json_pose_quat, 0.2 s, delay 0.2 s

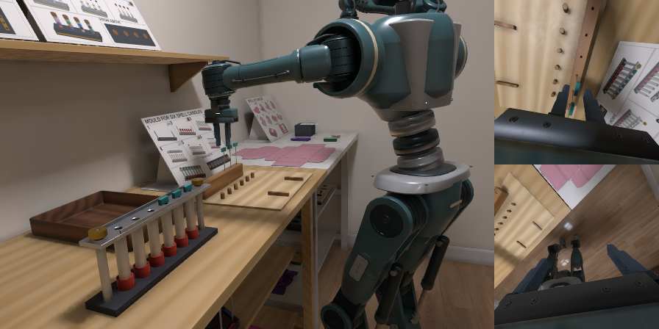R 361 -208 423, 0 0 -100, 0 -100 0, 110. L 561 237 163, 0 0 -100, 86 50 0, 28. Base. Camera -526 937 377, 78 -58 -23, -60 -80 -5
{"right": {"position": [0.361, -0.208, 0.423], "rotation": [0.000, -1.000, 0.000, 0.000], "gripper": 0.110}, "left": {"position": [0.561, 0.237, 0.163], "rotation": [0.002, -0.499, -0.867, -0.002], "gripper": 0.028}, "base": [0.000, 0.000, 0.000]}

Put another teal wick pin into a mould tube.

{"left": {"position": [0.562, 0.237, 0.148], "gripper": 0.016}}
